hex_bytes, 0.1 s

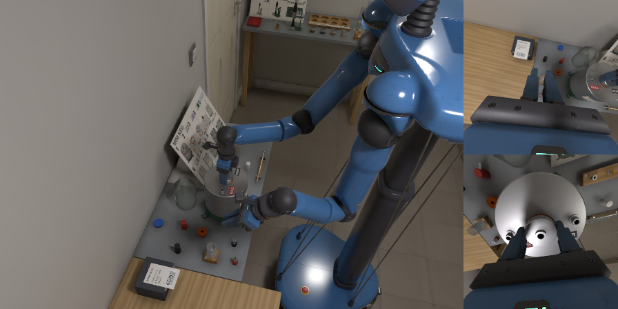R 3 1143 953, 1 100 0, 31 -1 95, 57. L 10 993 642, -69 71 15, 21 0 98, 15. Base. Camera 1355, 2 73 68, 100 -2 0

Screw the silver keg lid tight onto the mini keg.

8008008008037FCAB27AC800800800800800800D87800800800
